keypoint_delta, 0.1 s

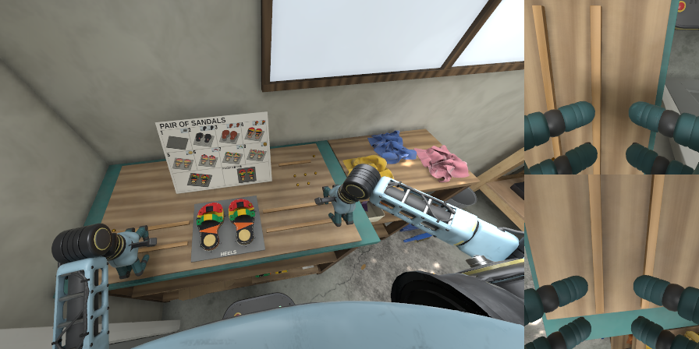R 246 601 299, 0 99 16, -16 -15 97, 30, tips 19 -24 109, 19 23 109, -19 23 110, -19 -24 109. L -363 601 155, -3 98 17, 18 18 -97, 22, tips 19 19 109, 19 -19 108, -19 -19 109, -19 19 109. Base. Head -10 53. Camera 1564, 0 80 60, 100 0 0

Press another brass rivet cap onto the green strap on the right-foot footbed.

R465497569518498494519505485t500501499i500498499m500498499r500501499 L499500501502502495500500503t500500500i500500500m500501500r500500500 B500500500 E500500
